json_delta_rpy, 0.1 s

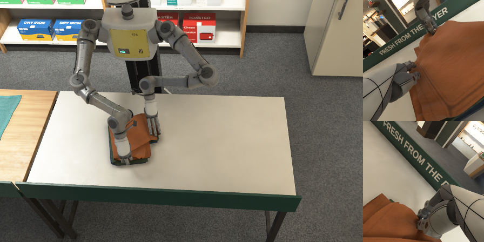R 798 70 57, -9 -3 -100, 96 28 -10, 0, tips 17 44 134, 26 55 136, 6 60 134, -12 52 131. L 530 150 25, 0 -2 -100, -96 -27 0, 39, tips 30 -105 101, 28 -155 104, 4 -165 110, -19 -156 105. Base. Camera 1787 488 1693, -60 -8 -79, -7 100 -4

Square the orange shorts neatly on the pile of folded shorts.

{"right": {"position": {"x": -0.7, "y": 2.4, "z": 0.1}, "rotation": {"roll": 0.0, "pitch": -0.5, "yaw": 0.0}}, "left": {"grip": 0.36}}
